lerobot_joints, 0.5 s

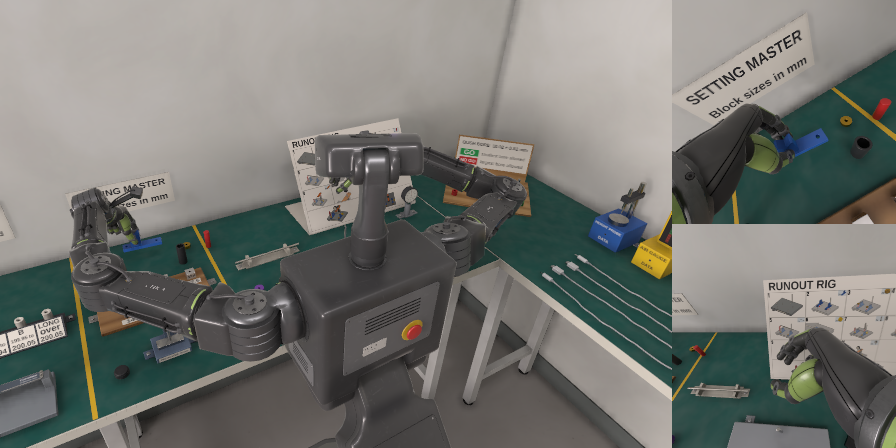R joints 77 72 -61 119 76 -57 78, 499 -220 202, 16 62 -77, 97 -25 -1, 32, tips 15 23 124, 24 70 126, 6 70 125, -10 40 66, -21 39 60. L joints 89 44 -87 51 102 -55 0, 672 333 94, -4 -25 -97, -99 13 1, 11, tips 15 -34 124, 24 -60 125, 6 -60 125, -10 -40 60, -21 -39 55. Torso joints 368. Base. Camera -514 393 882, 70 -43 -57, -50 -86 2
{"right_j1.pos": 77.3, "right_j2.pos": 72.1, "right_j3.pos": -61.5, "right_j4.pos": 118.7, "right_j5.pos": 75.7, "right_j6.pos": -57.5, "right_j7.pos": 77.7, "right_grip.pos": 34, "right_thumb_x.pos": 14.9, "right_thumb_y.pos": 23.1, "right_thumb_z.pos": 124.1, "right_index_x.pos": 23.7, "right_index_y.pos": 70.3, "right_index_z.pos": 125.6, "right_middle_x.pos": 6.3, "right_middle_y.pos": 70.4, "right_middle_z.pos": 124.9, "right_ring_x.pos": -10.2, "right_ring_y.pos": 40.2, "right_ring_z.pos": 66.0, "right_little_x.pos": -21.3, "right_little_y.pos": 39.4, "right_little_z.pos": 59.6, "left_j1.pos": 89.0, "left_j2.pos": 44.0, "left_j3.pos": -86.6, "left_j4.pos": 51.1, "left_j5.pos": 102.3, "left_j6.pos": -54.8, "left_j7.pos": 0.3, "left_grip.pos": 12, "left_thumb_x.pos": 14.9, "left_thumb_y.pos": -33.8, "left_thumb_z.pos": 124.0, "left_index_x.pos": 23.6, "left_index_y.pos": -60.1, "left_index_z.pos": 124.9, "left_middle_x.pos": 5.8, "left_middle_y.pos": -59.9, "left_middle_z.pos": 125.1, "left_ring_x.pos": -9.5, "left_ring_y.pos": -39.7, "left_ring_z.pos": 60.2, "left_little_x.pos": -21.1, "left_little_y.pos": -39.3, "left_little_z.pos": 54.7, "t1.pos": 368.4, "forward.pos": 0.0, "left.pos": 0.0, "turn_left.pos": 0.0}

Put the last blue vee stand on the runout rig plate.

{"right_j1.pos": 77.5, "right_j2.pos": 72.2, "right_j3.pos": -62.3, "right_j4.pos": 118.7, "right_j5.pos": 75.4, "right_j6.pos": -56.8, "right_j7.pos": 77.8, "right_grip.pos": 34, "right_thumb_x.pos": 14.8, "right_thumb_y.pos": 23.3, "right_thumb_z.pos": 124.1, "right_index_x.pos": 23.2, "right_index_y.pos": 70.3, "right_index_z.pos": 125.4, "right_middle_x.pos": 6.3, "right_middle_y.pos": 70.5, "right_middle_z.pos": 124.9, "right_ring_x.pos": -10.3, "right_ring_y.pos": 40.2, "right_ring_z.pos": 65.4, "right_little_x.pos": -21.8, "right_little_y.pos": 39.3, "right_little_z.pos": 59.2, "left_j1.pos": 91.6, "left_j2.pos": 48.2, "left_j3.pos": -80.9, "left_j4.pos": 66.7, "left_j5.pos": 108.7, "left_j6.pos": -67.1, "left_j7.pos": -11.9, "left_grip.pos": 0, "left_thumb_x.pos": 16.0, "left_thumb_y.pos": -47.2, "left_thumb_z.pos": 119.6, "left_index_x.pos": 22.6, "left_index_y.pos": -53.8, "left_index_z.pos": 122.6, "left_middle_x.pos": 5.5, "left_middle_y.pos": -53.1, "left_middle_z.pos": 122.2, "left_ring_x.pos": -9.5, "left_ring_y.pos": -40.7, "left_ring_z.pos": 57.7, "left_little_x.pos": -21.2, "left_little_y.pos": -40.7, "left_little_z.pos": 52.0, "t1.pos": 371.8, "forward.pos": -0.1, "left.pos": 0.0, "turn_left.pos": 0.0}
